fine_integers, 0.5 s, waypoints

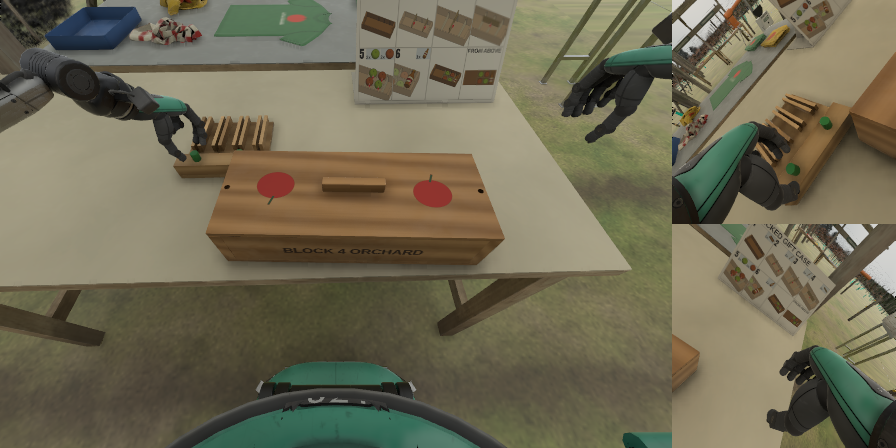R 518 -416 186, 1 0 -100, 100 0 1, 52, tips 15 13 124, 21 80 125, 4 80 125, -13 80 121, -28 82 110. L 582 315 79, -1 0 -100, -94 34 1, 42, tips 15 -18 124, 24 -75 125, 6 -75 125, -10 -40 66, -21 -39 60. Base. Head 0 49. Camera 135 0 451, 55 0 -83, 0 -100 0
51802,-41567,18562,22223,22113,42,5184,1457,1318,12438,2104,7990,12547,383,8013,12530,-1295,8041,12140,-2804,8240,10968,58196,31504,7859,17935,-25682,-74,4165,1498,-1842,12405,2355,-7533,12521,611,-7481,12503,-968,-4011,6629,-2145,-3906,5999,0,0,0,-7,8485

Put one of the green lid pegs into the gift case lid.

51810,-41513,18596,22212,22084,34,5206,1467,1291,12438,2101,8000,12548,386,8000,12530,-1292,8061,12142,-2794,8249,10967,58134,31608,7123,17935,-25683,-66,3198,1504,-2238,12407,2354,-7110,12521,610,-7113,12501,-1068,-4011,6628,-2051,-3910,5978,3,-2,-2,-12,8485
